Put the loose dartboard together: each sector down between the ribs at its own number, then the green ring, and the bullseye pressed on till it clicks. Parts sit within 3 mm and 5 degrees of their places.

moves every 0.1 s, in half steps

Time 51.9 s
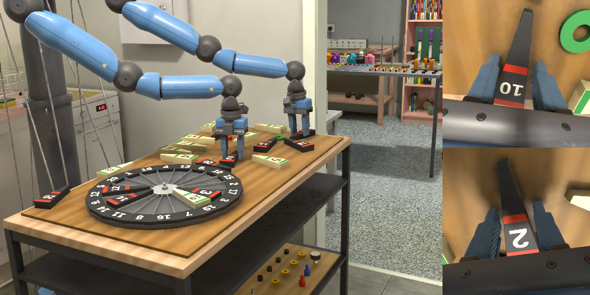C517 R503636674500600500595500468043e424564670 L566635732508600499425506565042e485555746

R497498501500500500485 L497500501500500500485
hold
L500498500
hold
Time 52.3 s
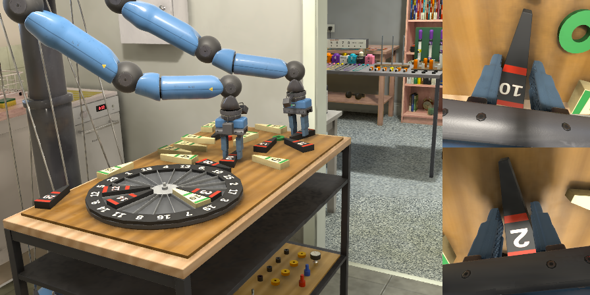C517 R503635674500600500595500468033e424565670 L566635732508600499425506565033e485555746

hold
R500500500
R500486500500500500493 L500486500500500500492
R500460500500500500504 L500460500
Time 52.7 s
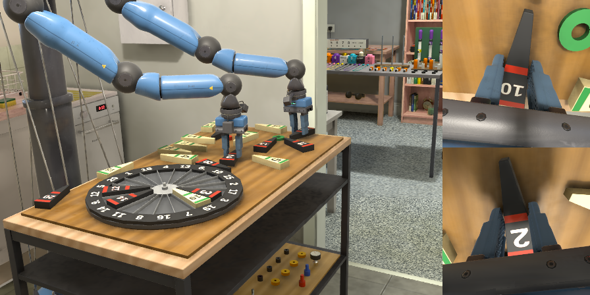C517 R503633674500600500595500468032e424565670 L566633732508600499425506565033e485556746

R496442491500494500500 L493440492
R488444476500482500500 L479434476500502500500
R479460458500472500500 L462448456
R470482440500466500500 L449474438500504500500
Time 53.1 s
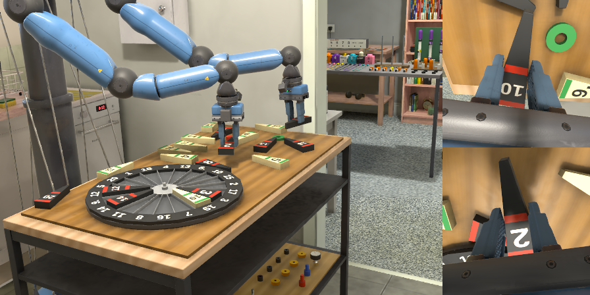C517 R500623667500600500599500483032e421569668 L560621726508600499425507566033e479564744

R465496428500464500500 L441494427
R464500421500464500500 L437502421499502502500
R462500420499464502500 L435500420499502502500
R461500422499464502500 L435500420500504500500
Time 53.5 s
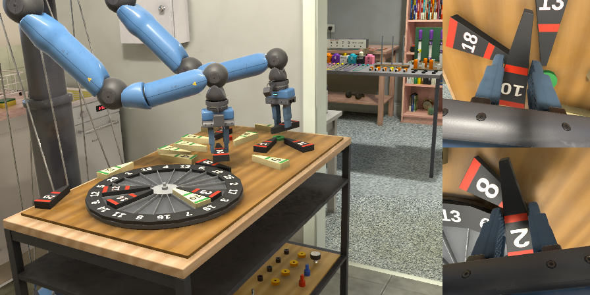C517 R492623650500600500599500511032e414575660 L546621708508600499427507568033e469573738

R461500422500464500500 L435500420
R462498420500464500500 L435500420499502502500
R462498420500464500500 L435500420499504502500
R462498420500464500500 L435500420
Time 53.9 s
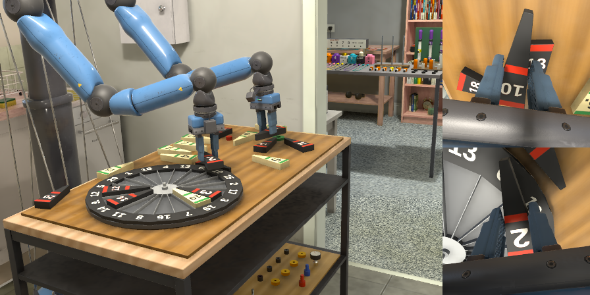C517 R483623632500600501592499538032e408579653 L532621690508600498429507570033e460577731

R461500422499464502500 L435500420500502500500
R461500422497464501500 L435498420500502500500
R462500420498464499500 L433500421500504500500
R462498420500464500500 L434500422
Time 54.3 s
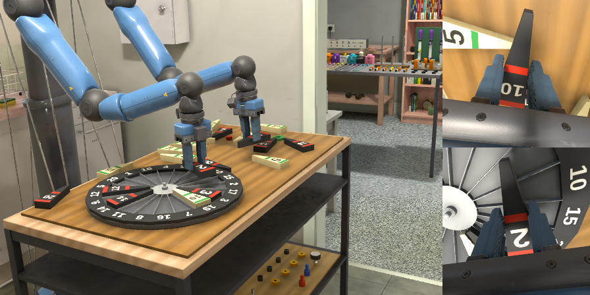C517 R475623614500600500578500562032e403581646 L517621672508600499430507571033e453579724

R462498420500464500500 L435498420499502502500
R461498422500464500500 L435498420499502502500
R461500422497464501500 L435500420500504500500
R462500420497464501500 L435500420
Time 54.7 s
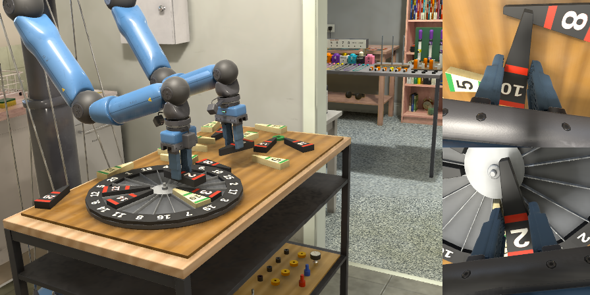C517 R466623596500600500558500581032e400580639 L503621654508600499431506573033e448577716

R462498420500464500500 L435498420498502499500
R462498420500464500500 L435498420497504501500
R462498420498464499500 L435498420
R463498423498464499500 L435500420500502500500
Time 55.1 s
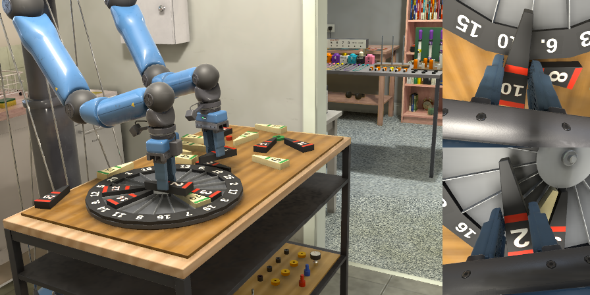C517 R457623579500600500534500594032e398578631 L488621636507600498433507574033e443573706

R464498425500464500500 L438500424500502500500
R466498431500464500500 L443502431500504500500
R471498443499466502500 L451510441
R479498458497470501500 L464520457
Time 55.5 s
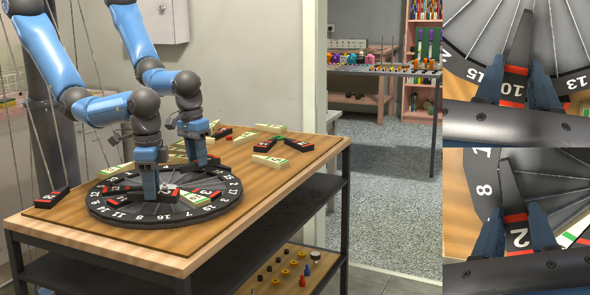C517 R451623564500600500507500600032e396574622 L476623622508600498434506575033e439566696

R489498474498478499500 L479522476497502501500
R497498489500490500500 L491512491
R500498500
hold
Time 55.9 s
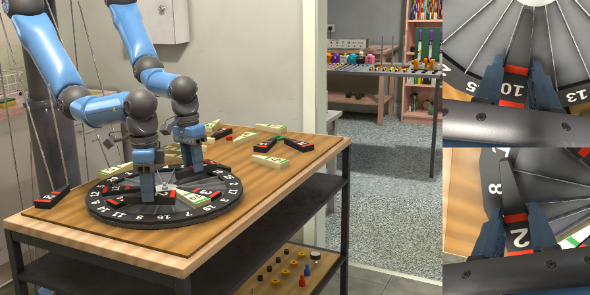C517 R450622562500600500500500600032e396573620 L475625619507600497435507576033e438564694

hold
hold
L500510500
L500520500
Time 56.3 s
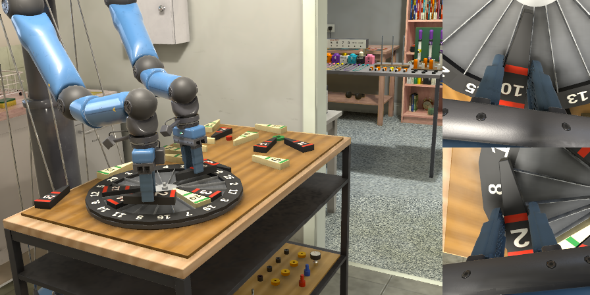C517 R449623562500600500500500600032e396573620 L475627619507600497435507576033e438564694

L500522500
L500518500500502500500
L500514500
L500510500500500500510
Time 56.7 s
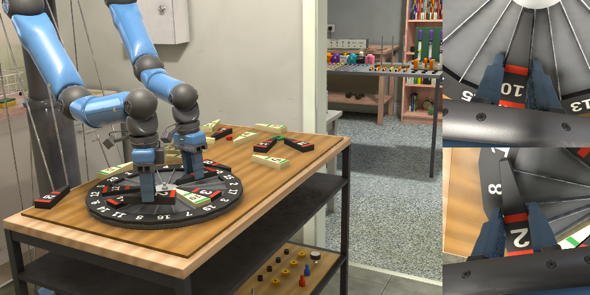C517 R450623562500600500500500600032e396573620 L475631619507600498436506576033e438563693

L500504500500500500507
hold
hold
hold
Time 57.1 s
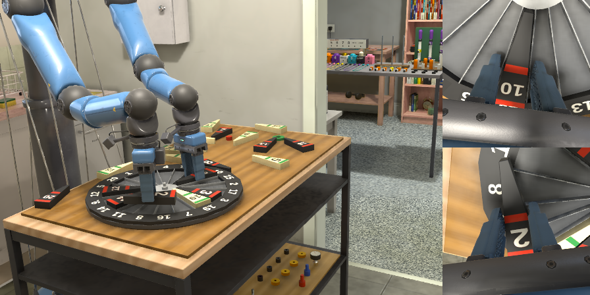C517 R450623562500600500500500600032e396573620 L475631619507600497436507576040e438563693

hold
R501498503 L499496502
R508498511 L499478502
R514500521500498500500 L503460504500498500503
R521500533 L515468514500488500500
